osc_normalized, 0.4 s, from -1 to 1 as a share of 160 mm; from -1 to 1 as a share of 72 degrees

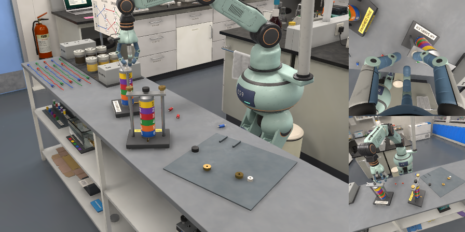R 631 -146 274, 1 -1 -100, -23 -97 0, 30, tips 0 -23 146, 20 11 146, -20 12 147. Base. Camera 1161 1389 783, -40 -81 -44, -89 45 -2

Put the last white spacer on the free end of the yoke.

[-0.166, 0.503, 0.054, -0.001, -0.002, 0.082, 0.58, 0.000, 0.000, 0.000, 0.000, 0.000, 0.000, 0.000, 0.000, 0.000, 0.000, 0.000, 0.000]
